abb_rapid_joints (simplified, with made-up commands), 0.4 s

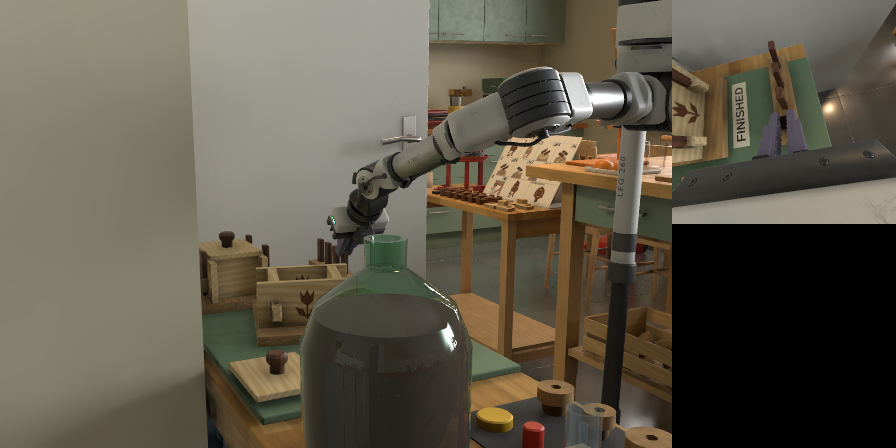R joints -19 93 113 100 75 25 22, 672 -388 103, -2 -68 -73, -100 2 0, 9. Torso joints 647. Base. Camera 1323 931 432, -43 -89 -18, -90 43 -1
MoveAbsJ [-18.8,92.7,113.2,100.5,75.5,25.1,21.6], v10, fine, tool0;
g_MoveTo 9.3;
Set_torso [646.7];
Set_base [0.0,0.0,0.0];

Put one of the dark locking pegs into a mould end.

MoveAbsJ [-19.6,94.6,111.2,101.7,74.1,26.6,21.1], v60, fine, tool0;
g_MoveTo 0.0;
Set_base [0.1,0.0,0.0];
